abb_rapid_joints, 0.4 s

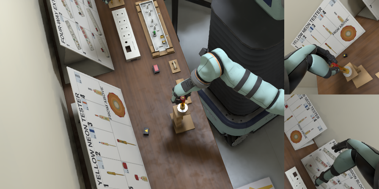R joints 122 74 -87 109 -119 89 -143, 518 -179 1167, 0 0 -100, 100 0 0, 81, tips 13 -10 103, 18 89 104, 3 90 105. L joints 63 59 -40 115 87 -100 79, 524 174 997, -1 1 -100, -97 23 1, 9, tips 14 -29 104, 20 -49 104, 5 -51 105. Torso joints 232. Base. Camera 922 690 2380, -19 -39 -90, -82 56 -7
T_ROB_R: MoveAbsJ [122.5,74.0,-87.1,109.0,-118.6,89.0,-142.7], vmax, fine, tool0;
T_ROB_R: g_MoveTo 80.6;
T_ROB_R: Set_thumb [12.6,-10.3,103.3];
T_ROB_R: Set_index [17.8,89.0,104.3];
T_ROB_R: Set_middle [3.4,89.6,105.3];
T_ROB_L: MoveAbsJ [63.1,58.9,-39.8,115.4,87.2,-100.2,79.0], vmax, fine, tool0;
T_ROB_L: g_MoveTo 8.9;
T_ROB_L: Set_thumb [14.3,-28.7,103.6];
T_ROB_L: Set_index [20.3,-49.0,104.3];
T_ROB_L: Set_middle [4.7,-51.3,104.7];
Set_torso [231.7];
Set_base [0.0,0.0,0.0];

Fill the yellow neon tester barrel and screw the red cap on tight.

T_ROB_R: MoveAbsJ [122.2,73.9,-87.2,108.9,-118.7,88.8,-142.6], vmax, fine, tool0;
T_ROB_L: MoveAbsJ [58.5,54.5,-28.9,98.9,114.8,-94.0,9.3], vmax, fine, tool0;
T_ROB_L: g_MoveTo 0.0;
T_ROB_L: Set_thumb [14.1,-46.3,96.7];
T_ROB_L: Set_index [18.5,-41.3,102.3];
T_ROB_L: Set_middle [4.5,-40.8,100.1];
Set_torso [232.8];
Set_base [-0.1,-0.2,0.0];
